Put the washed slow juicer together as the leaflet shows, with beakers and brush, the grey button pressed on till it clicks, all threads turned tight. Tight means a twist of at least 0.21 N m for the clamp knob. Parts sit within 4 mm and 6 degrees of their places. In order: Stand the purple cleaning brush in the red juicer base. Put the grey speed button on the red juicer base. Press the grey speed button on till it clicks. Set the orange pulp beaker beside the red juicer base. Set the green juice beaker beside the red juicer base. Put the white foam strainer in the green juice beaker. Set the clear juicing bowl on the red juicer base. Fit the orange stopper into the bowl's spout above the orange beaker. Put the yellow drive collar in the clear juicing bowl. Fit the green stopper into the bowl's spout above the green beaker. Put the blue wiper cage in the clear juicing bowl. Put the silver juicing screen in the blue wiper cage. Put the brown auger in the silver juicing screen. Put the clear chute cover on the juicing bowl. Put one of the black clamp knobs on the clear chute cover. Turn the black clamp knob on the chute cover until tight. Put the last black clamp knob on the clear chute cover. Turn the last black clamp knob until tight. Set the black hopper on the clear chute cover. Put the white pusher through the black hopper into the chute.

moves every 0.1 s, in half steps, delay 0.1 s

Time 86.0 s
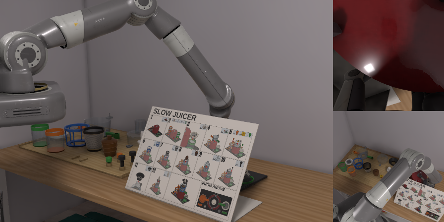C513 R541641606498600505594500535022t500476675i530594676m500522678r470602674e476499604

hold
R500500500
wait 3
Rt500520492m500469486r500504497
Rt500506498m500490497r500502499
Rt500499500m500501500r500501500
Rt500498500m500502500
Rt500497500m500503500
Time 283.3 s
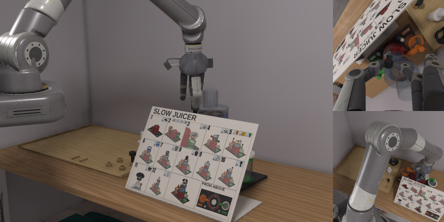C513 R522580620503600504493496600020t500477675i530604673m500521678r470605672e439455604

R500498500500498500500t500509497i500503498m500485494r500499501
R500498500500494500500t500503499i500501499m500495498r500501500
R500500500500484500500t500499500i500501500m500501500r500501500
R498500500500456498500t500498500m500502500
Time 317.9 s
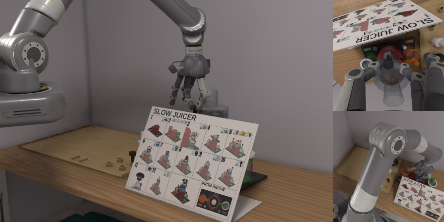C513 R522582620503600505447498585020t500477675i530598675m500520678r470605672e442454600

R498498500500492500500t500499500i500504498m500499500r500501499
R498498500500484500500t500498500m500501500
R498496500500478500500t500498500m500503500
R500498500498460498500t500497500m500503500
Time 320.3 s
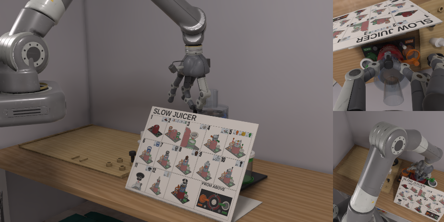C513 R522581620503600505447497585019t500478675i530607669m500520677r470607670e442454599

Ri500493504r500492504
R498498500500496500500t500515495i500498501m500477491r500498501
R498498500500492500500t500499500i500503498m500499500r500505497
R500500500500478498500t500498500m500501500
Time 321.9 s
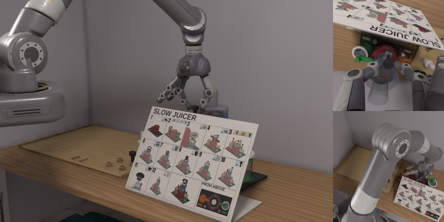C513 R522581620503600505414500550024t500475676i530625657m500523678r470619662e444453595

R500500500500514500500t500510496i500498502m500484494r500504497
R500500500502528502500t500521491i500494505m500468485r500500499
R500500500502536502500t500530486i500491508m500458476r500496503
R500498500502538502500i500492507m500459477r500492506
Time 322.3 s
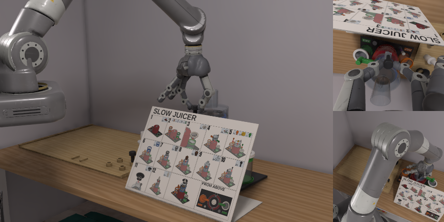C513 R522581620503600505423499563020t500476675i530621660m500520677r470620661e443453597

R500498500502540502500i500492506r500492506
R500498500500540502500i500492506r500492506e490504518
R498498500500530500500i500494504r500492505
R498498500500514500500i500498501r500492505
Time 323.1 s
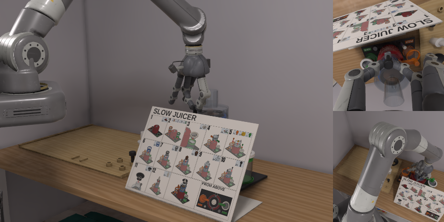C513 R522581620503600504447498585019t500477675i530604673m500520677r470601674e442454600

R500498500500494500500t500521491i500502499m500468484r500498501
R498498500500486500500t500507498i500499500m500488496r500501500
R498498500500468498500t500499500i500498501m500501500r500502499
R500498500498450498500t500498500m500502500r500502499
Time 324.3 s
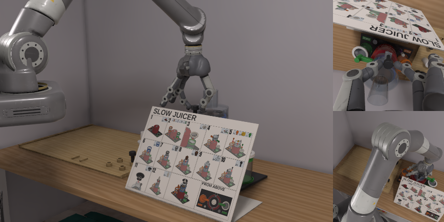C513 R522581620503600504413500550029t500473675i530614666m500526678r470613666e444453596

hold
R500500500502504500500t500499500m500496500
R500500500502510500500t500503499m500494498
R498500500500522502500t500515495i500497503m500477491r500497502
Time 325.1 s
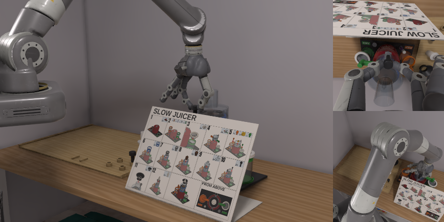C513 R522581620503600505430498572019t500477675i530618663m500520677r470617663e443454598

R498498500500536500500i500493505r500492505
R498498500500522500500i500497502r500492505
Rr500492505
Rr500492505
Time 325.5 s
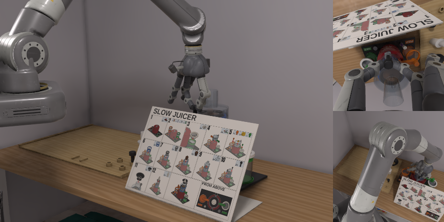C513 R522581620503600505447498585019t500477675i530606671m500520677r470608669e442454599

Rr500492505
Rr500493504
hold
R498498500500496500500t500514495i500501499m500477491r500499500
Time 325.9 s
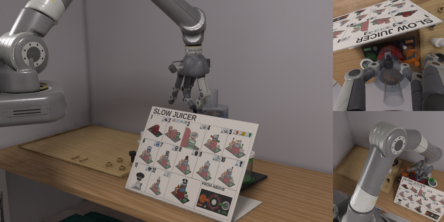C513 R522581620503600505447498585019t500477675i530605672m500520677r470599675e442454599

R498498500500492500500t500499500i500501500m500499500r500503498
R500498500500478500500t500498500m500501500e500500498
R500500500498458498500t500498500i500502499m500502500
R500500500498446498500t500498500m500502500
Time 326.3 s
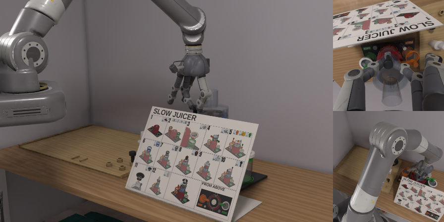C513 R522581620503600505437498577024t500475675i530605672m500522678r470601674e443454598

R500500500498444498500i500501500m500503500r500502499
R500500500498458498500i500501499
R500500500500480498500i500502499r500503499
Rt500499500i500508495m500502500r500512493
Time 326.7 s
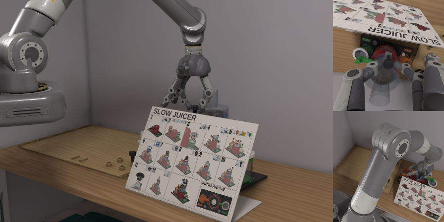C513 R522581620503600504414500550028t500473675i530604673m500525678r470602673e444453595

Ri500515490r500516489
Rt500499500i500511492
Rt500504500i500514489m500495500r500513489
Rt500506500m500495500
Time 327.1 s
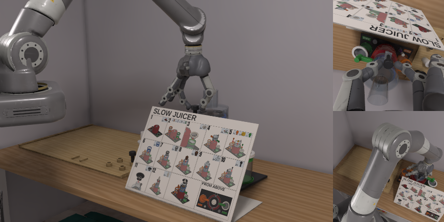C513 R522581620503600505413500550030t500472675i530615665m500526678r470617663e444453595

R500500498500502500500t500504500r500506495
R500500500500506502500t500498500m500495500
R498500500500516502500t500504499i500502498m500491497r500499501
R498500500500528500500t500516494i500499501m500475489r500494505
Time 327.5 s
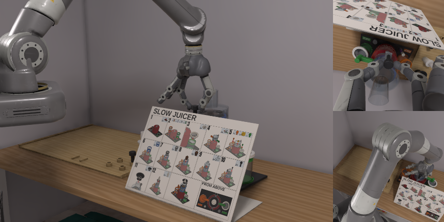C513 R522581620502600505417500555023t500474676i530622659m500521678r470625657e444453595

R500498500502536500500t500528488i500495504m500462479r500493506
R500498498502538502500t500529486i500492506m500459477r500492506e494504517
R500498498502540502500t500529486i500491507m500459477r500492506
R500498500502540502500t500528487i500492506m500458477r500492506
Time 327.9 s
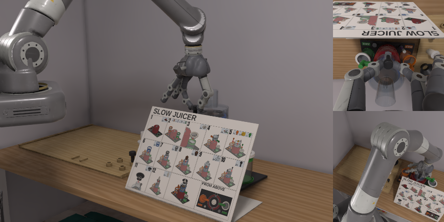C513 R522582620503600505433498574019t500477675i530616665m500520677r470617663e443454598

R498498500500530502500i500492505r500492505
R500498500500514500500r500492505
Ri500495503r500492505
Ri500493504r500492505
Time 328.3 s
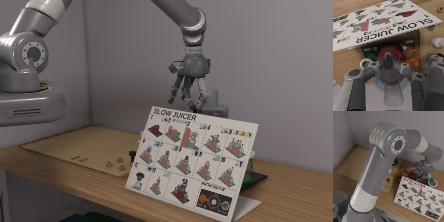C513 R522582620503600505447497585019t500477675i530607671m500520677r470608669e442454600

Ri500493504r500492505
R498498500500496500500t500514495i500498501m500477491r500498501
R498498500500490500500t500499500i500504497m500499500r500505497
R500496500500484500500t500498500m500501500
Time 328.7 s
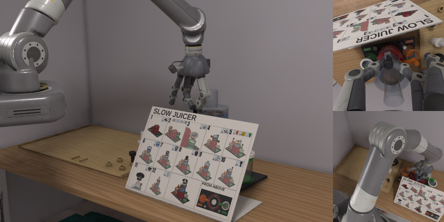C513 R522581620503600505445498584020t500477675i530601674m500520678r470601673e442454599

R500492500498478500500t500498500i500504498m500502500
R500490500498458498500t500498499m500502499
R498494500499426496500
R498498498498430498500e506496481
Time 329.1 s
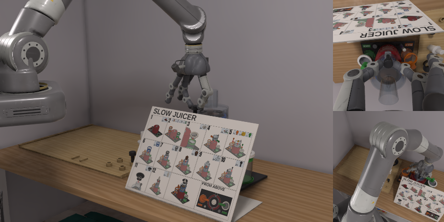C513 R522580620503600505425499566026t500474675i530607671m500523677r470606670e443453595

R500500498498466500500t500499500m500501500
Ri500507495m500502501r500507495
R500500502500500500500t500499501i500512491m500503501r500513491
Ri500513491r500513491
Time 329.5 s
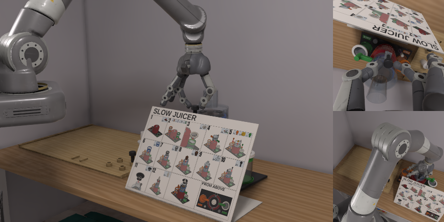C513 R522580620502600504411500545028t500473675i530609669m500524678r470610668e444453595

Rt500499501i500511491r500510493
Rt500503501i500508493m500495500r500508494
R500502500m500495500
R500502500500504500500t500504500m500495500
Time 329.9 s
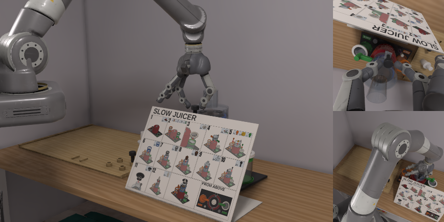C513 R522580620502600505411500545028t500473676i530622659m500524678r470624658e444453595

R500500500500508500500t500505500m500496500
R500500500500516500500t500503499m500495498
R500500500502530500500t500507497i500496504m500488495r500497502
R500500500502554502500t500512495i500493506m500480492r500493506
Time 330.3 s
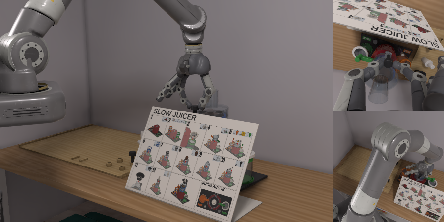C513 R522580620503600505416500554023t500475676i530624657m500521678r470624658e443453596

R500500500503584505500t500513495i500493506r500490508
R500500500503602505500i500492506m500480493r500492506e484508535
R498498500503606505500i500492506r500494504
R498498500501582504500i500492506m500480492r500497502
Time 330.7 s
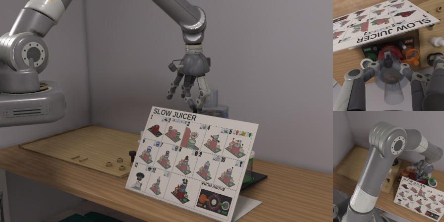C513 R522580620503600505466496594020t500476675i530616664m500520678r470610669e440455602

R500498498502538502500i500492505
R500498498500508500500i500492505
Ri500492505
Ri500492505r500502498
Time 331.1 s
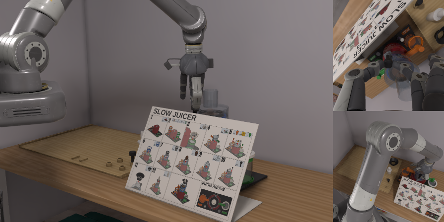C513 R522580620503600505493496600020t500476675i530606670m500520678r470606672e440455604

R498498500500496500500t500506498i500498501m500490496r500501499
R498498500500492500500t500501500i500504497m500500501r500501500
R498500500500472498500t500498500m500501500
R500500500498440498500t500497500m500502500e506494483
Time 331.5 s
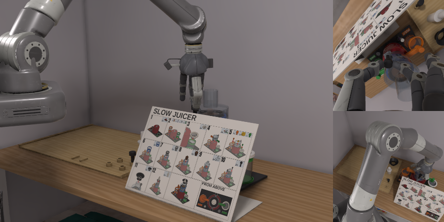C513 R522580620503600505487496599022t500476675i530604672m500522679r470603673e440455602

R500500500498420498500t500496500m500503499
R500500500499416496500i500502499m500504500
R500500498497416495500m500503500r500500501
R500498498497416495500i500509495m500502500r500509494e509496479
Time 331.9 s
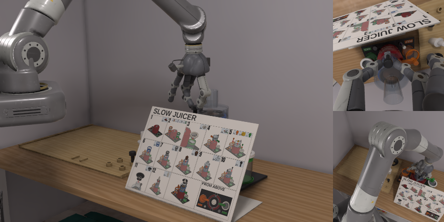C513 R522580620503600505434498575029t500472675i530607670m500525678r470606672e443453597

R500498502498436498500i500512492r500512492
R500500502500470500500i500512491m500501500r500512491
Rr500507495
Ri500505496r500508493
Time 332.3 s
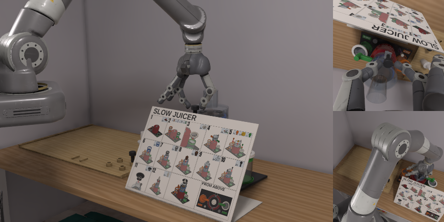C513 R522580620502600505411500545031t500471676i530619662m500526678r470617664e444453594

Ri500505496r500506495
Rt500504500i500505495m500495500r500506495
R500500498i500503497
R500500498500504500500t500504500m500495500r500503497
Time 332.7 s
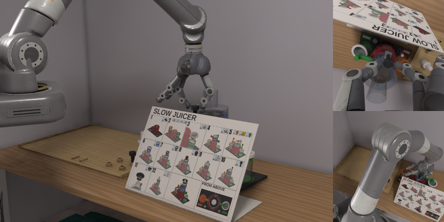C513 R522580620502600505411500545026t500474675i530621660m500523678r470623658e444453594

R500500498500508500500t500504500m500496500
R500500500500516500500t500504501m500499500
R500500500500530500500t500504499i500502498m500492497r500499501
R500500500502556502500t500508497i500499501m500484494r500493506
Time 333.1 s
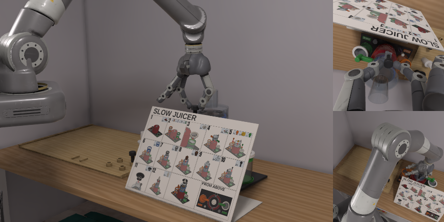C513 R522580620503600505416500554023t500476676i530621660m500523679r470624657e443453596

R500500500503584505500t500511495i500495504m500478491
R500500500503600505500i500493506m500480492r500492506e486508536
R500498500503606505500t500513496i500492506m500479492r500492506
R500498500501582504500t500512496i500492506r500492506
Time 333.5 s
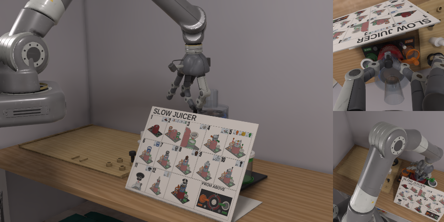C513 R522580620503600505466496594020t500477675i530615665m500521678r470616664e441455602

R500498500502538502500i500493505r500492505
R500498498500508500500r500492505
Ri500498501r500492505
Rr500492505
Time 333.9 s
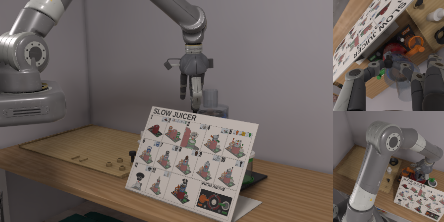C513 R522580620503600504493496600020t500477675i530608670m500521678r470607670e440455604

R500498500500496500500t500506498m500489496r500498501
R500498500500492500500t500501500m500500501r500504497
R500498500500472498500t500498500m500502500
R500500500498440498500t500497500m500503500e506494483
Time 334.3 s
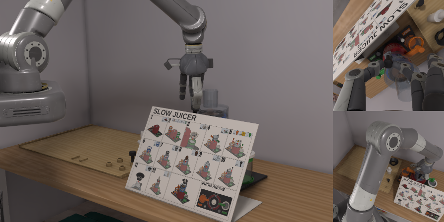C513 R522580620503600504487496599022t500476676i530608670m500522679r470605671e440455602

R500500500498420498500t500496499m500503499
R500500500499416496500t500497500m500503500
R500500498499416496500m500502500
R498500498497416495500i500508495m500502500r500508495e509496479
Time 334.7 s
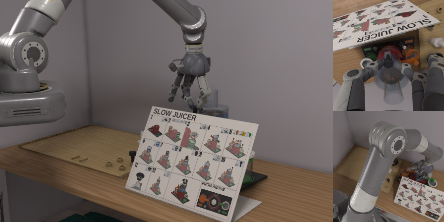C513 R522580620503600505434498575029t500473675i530608670m500525678r470607669e443453596

R500498500498436498500i500512491r500511492
R500500502500470500500t500499500i500512491r500512491
R500500500i500510492r500510492
hold
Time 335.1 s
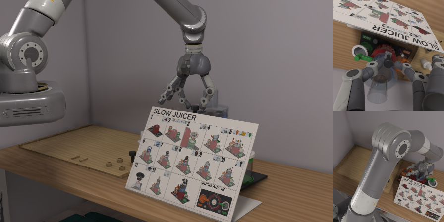C513 R522580620502600505411500545031t500472676i530619662m500527678r470618662e444453594

Ri500504496r500504497
Rt500504500m500495500r500503498
R500500500500502500500
R500500500500504500500t500504500m500495500
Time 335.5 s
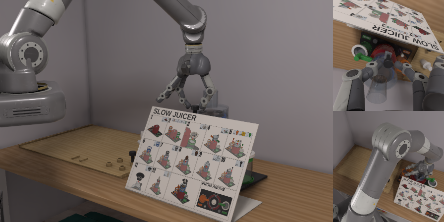C513 R522580620502600505411500546026t500474676i530621661m500524678r470625657e444453594

R500500500500506500500t500504500m500495500
R500500500500516500500t500501500m500498499
R500500500500532500500t500505499i500503497m500491497r500498502
R500500500502556502500t500509497i500499501m500484494r500494505
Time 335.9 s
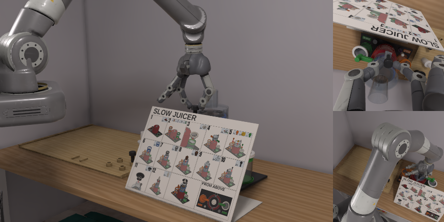C513 R522580620503600505416500554023t500475676i530620661m500522678r470625657e443453596

R500500500503584505500t500513495i500495504m500479492r500491508
R500500498503600505500i500493505m500481492r500492507e486510536
R500500498503606505500t500513495i500493505m500480492r500492506
R500498500501582504500i500493505m500479492r500492506
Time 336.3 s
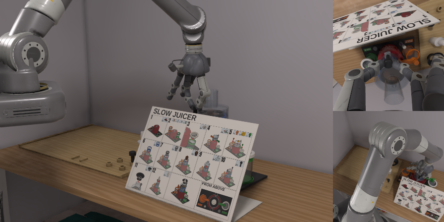C513 R522580620503600505466496594020t500477675i530614666m500520678r470617664e441455602

R500498500502538502500i500492505r500494504
R500498498500508500500r500498501
hold
Rt500512496i500495503r500502499
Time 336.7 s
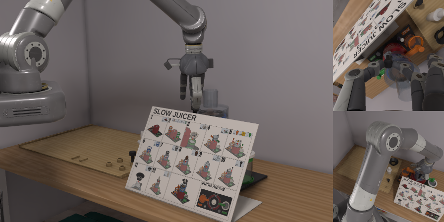C513 R522580620503600505493496600020t500477675i530605671m500520678r470605672e440455604

R500498500500496500500t500506498i500498501m500489496r500503498
R498498498500492500500t500501500i500502499m500500501r500502499
R498498498500472498500t500499500i500503498m500502500
R500500500498444498500t500497500m500502500
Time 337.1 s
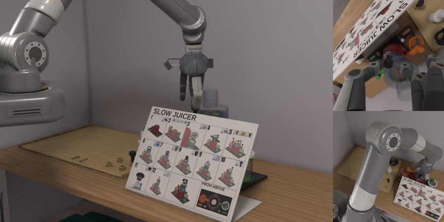C513 R522580620503600505487496599022t500476675i530604672m500522679r470605673e440455602

R500500500498426498500t500496500m500503499e508494481
R500500500499420496500t500496500i500502499m500503500r500502499
R500500500497420495500t500498500m500503500
R500500500497420495500i500507496r500507495
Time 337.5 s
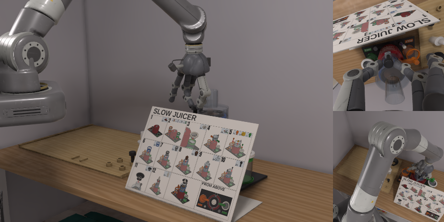C513 R522580620503600505436498577029t500472675i530607671m500525678r470606672e442453597

R500500500498438498500i500511492r500512491
R500500500500472500500i500511492r500510493
Rt500499500i500510492r500514489
Ri500510492
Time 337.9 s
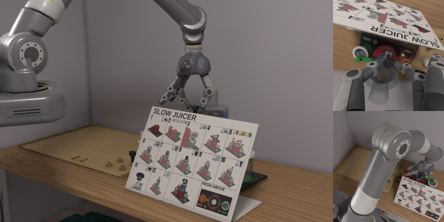C513 R522580620503600505413500550031t500472675i530616665m500526679r470614666e444453594

Ri500505496r500509492
Rt500508500i500504496m500494499
R500506500t500510500i500502498
R500508500500502500500t500506500
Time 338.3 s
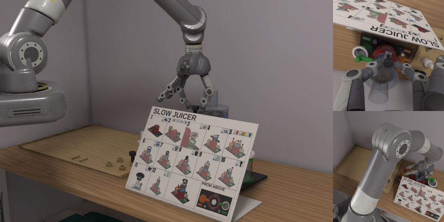C513 R522581620503600505413500550024t500476676i530622659m500523678r470621660e444453595

R498504500500506500500t500499500m500499500
R498502500500514500500t500509496i500501499m500483494r500502498
R498502500500528502500t500521491i500497502m500467485r500498501
R500502500502532502500t500530486i500494505m500457477r500495504e495504515
